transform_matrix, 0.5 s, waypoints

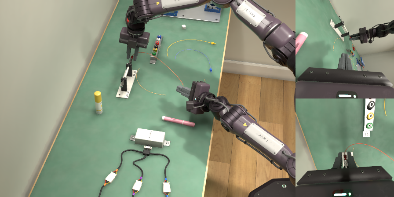R 393 -732 63, 9 -9 -99, -70 70 -13, 17. L 358 -450 80, 10 -96 -25, -40 -27 88, 0. Camera 1205 608 1305, -40 -61 -69, -83 55 0
right matrix: -0.709 -0.700 0.089 0.393 -0.705 0.703 -0.089 -0.732 0.000 -0.126 -0.992 0.063; gripper: 0.017
left matrix: 0.912 -0.397 0.100 0.358 -0.013 -0.273 -0.962 -0.450 0.409 0.876 -0.254 0.080; gripper: 0.000

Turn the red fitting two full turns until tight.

right matrix: -0.703 -0.537 0.467 0.392 -0.712 0.533 -0.458 -0.730 -0.002 -0.654 -0.756 0.062
left matrix: 0.912 -0.399 0.098 0.358 -0.016 -0.272 -0.962 -0.449 0.411 0.876 -0.254 0.081; gripper: 0.003
